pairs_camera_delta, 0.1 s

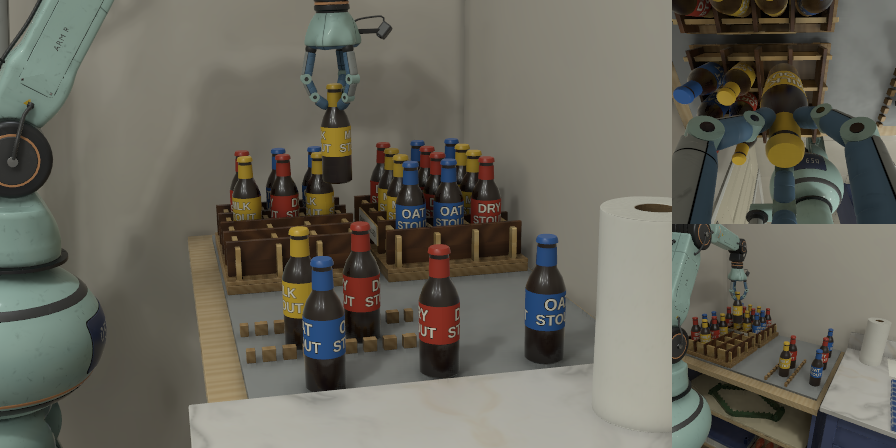R -1 -211 1625, 4 97 25, -35 25 -91, 19, tips 0 -17 145, 15 9 146, -16 10 145. Base. Camera 511, -3 -97 -25

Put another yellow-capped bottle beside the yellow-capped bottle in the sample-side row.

position x=-18 y=+29 z=+25 rotation rx=+0.2 ry=-0.1 rz=+0.3 grip=+5 thumb thumb_x=+0 thumb_y=+29 thumb_z=-20 index index_x=-36 index_y=-22 index_z=-32 middle middle_x=+36 middle_y=-21 middle_z=-31 | base forward=+0 left=+0 turn_left=+0.0
